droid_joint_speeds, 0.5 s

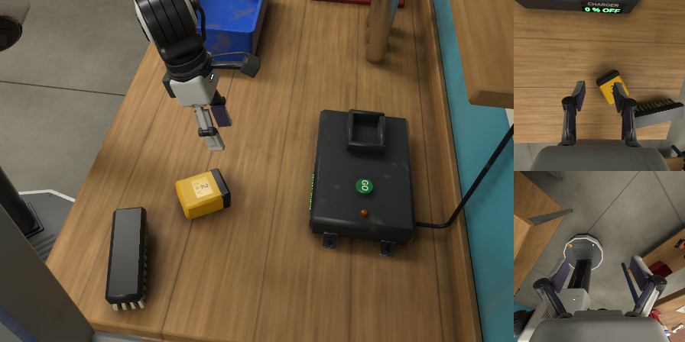R joints 157 0 74 0 -82 0, 563 -247 298, 0 0 -100, 0 -100 0, 96. L joints 161 33 101 -51 -50 60, 544 474 146, 23 18 -96, 69 -72 4, 47. Torso joints 565. Camera 1017 198 726, -50 37 -78, 59 81 1

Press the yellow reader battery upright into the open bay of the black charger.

[0.00, 0.00, 0.00, 0.00, 0.00, 0.00, 0.00, -0.32, 0.08, -0.52, 0.72, -0.38, -0.38, 0.00, 0.000]
